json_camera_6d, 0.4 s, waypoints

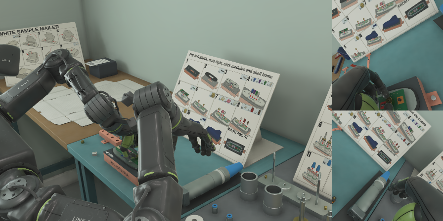R 45 119 950, 6 91 40, 68 -33 65, 96, tips 15 -12 123, 21 106 124, 4 106 125, -13 107 122, -28 104 102. L -89 141 1168, 5 91 40, -62 35 -71, 3, tips 17 -34 107, 18 -58 108, 7 -45 63, -10 -43 56, -22 -42 51. Base. Camera 641, -6 -92 -40
{"right": {"position": [0.045, 0.119, 0.950], "rotation": [-0.727, -0.238, 0.644, 0.684, -0.332, 0.650], "gripper": 0.096, "thumb": [0.015, -0.012, 0.123], "index": [0.021, 0.106, 0.124], "middle": [0.004, 0.106, 0.125], "ring": [-0.013, 0.107, 0.122], "little": [-0.028, 0.104, 0.102]}, "left": {"position": [-0.089, 0.141, 1.168], "rotation": [0.785, 0.209, -0.583, -0.617, 0.347, -0.706], "gripper": 0.003, "thumb": [0.017, -0.034, 0.107], "index": [0.018, -0.058, 0.108], "middle": [0.007, -0.045, 0.063], "ring": [-0.010, -0.043, 0.056], "little": [-0.022, -0.042, 0.051]}, "base": [0.000, 0.000, 0.000]}

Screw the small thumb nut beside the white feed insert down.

{"right": {"position": [0.046, 0.120, 0.950], "rotation": [-0.727, -0.239, 0.644, 0.684, -0.332, 0.650], "gripper": 0.096, "thumb": [0.015, -0.012, 0.123], "index": [0.021, 0.106, 0.124], "middle": [0.004, 0.106, 0.125], "ring": [-0.013, 0.107, 0.122], "little": [-0.028, 0.104, 0.102]}, "left": {"position": [-0.091, 0.142, 1.167], "rotation": [0.994, -0.006, -0.109, -0.097, 0.407, -0.908], "gripper": 0.012, "thumb": [0.017, -0.028, 0.106], "index": [0.017, -0.067, 0.107], "middle": [0.007, -0.043, 0.070], "ring": [-0.010, -0.042, 0.060], "little": [-0.022, -0.041, 0.054]}, "base": [0.000, 0.000, 0.000]}
